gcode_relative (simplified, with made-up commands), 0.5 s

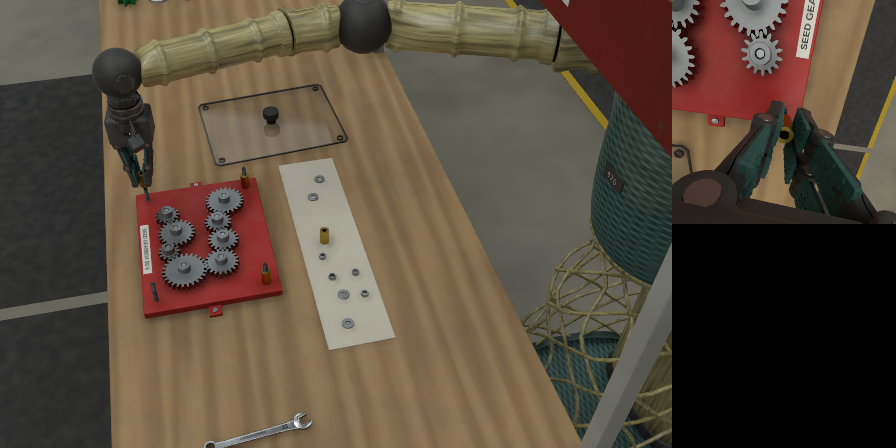R 1023 -319 92, -1 1 -100, 99 -14 -1, 12. Base. Camera 904 879 1090, -16 -69 -71, -98 22 0

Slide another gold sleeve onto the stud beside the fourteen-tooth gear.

G91 G1 X-0.6 Y-0.1 Z-11.8 A0.0 B0.0 C0.0 S9.5
